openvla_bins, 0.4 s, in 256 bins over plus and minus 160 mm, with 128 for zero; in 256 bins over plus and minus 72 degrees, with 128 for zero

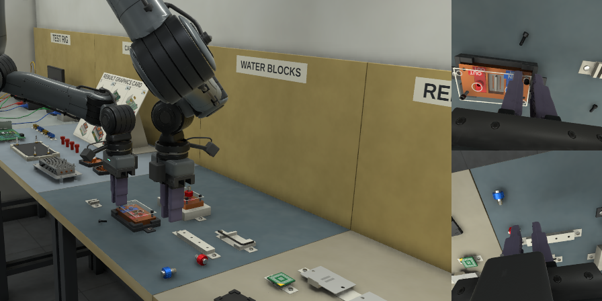R -112 130 1057, -4 97 24, -60 -22 77, 18. L -274 125 1309, -4 97 24, -56 -22 80, 16. Base. Camera 505, 3 -97 -25

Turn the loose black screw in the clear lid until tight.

128 128 128 128 128 128 50 128 129 128 129 93 119 5 128 128 128
